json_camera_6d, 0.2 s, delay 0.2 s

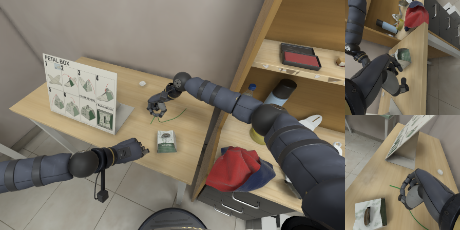R -78 7 706, -9 83 55, -87 -34 37, 0, tips 18 40 107, 19 51 108, 7 45 64, -10 43 57, -21 42 52. L -143 156 613, -2 20 98, -96 28 -8, 11, tips 17 -27 106, 18 -63 108, 6 -44 74, -10 -40 66, -21 -39 59. Base. Head -3 52. Camera 652, 0 -62 -79
{"right": {"position": [-0.078, 0.007, 0.706], "rotation": [-0.490, 0.445, -0.750, -0.867, -0.340, 0.365], "gripper": 0.000, "thumb": [0.018, 0.040, 0.107], "index": [0.019, 0.051, 0.108], "middle": [0.007, 0.045, 0.064], "ring": [-0.010, 0.043, 0.057], "little": [-0.021, 0.042, 0.052]}, "left": {"position": [-0.143, 0.156, 0.613], "rotation": [0.295, 0.938, -0.181, -0.955, 0.284, -0.081], "gripper": 0.011, "thumb": [0.017, -0.027, 0.106], "index": [0.018, -0.063, 0.108], "middle": [0.006, -0.044, 0.074], "ring": [-0.010, -0.040, 0.066], "little": [-0.021, -0.039, 0.059]}, "base": [0.000, 0.000, 0.000], "head": [-0.051, 0.906]}

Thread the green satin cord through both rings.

{"right": {"position": [-0.054, 0.016, 0.694], "rotation": [-0.231, 0.437, -0.869, -0.972, -0.143, 0.186], "gripper": 0.000, "thumb": [0.019, 0.045, 0.104], "index": [0.020, 0.047, 0.105], "middle": [0.007, 0.045, 0.065], "ring": [-0.010, 0.043, 0.057], "little": [-0.021, 0.042, 0.052]}, "left": {"position": [-0.119, 0.135, 0.608], "rotation": [0.177, 0.977, -0.122, -0.984, 0.172, -0.054], "gripper": 0.007, "thumb": [0.018, -0.031, 0.106], "index": [0.018, -0.061, 0.107], "middle": [0.006, -0.044, 0.073], "ring": [-0.010, -0.040, 0.065], "little": [-0.021, -0.039, 0.060]}, "base": [0.000, 0.000, 0.000], "head": [-0.052, 0.905]}
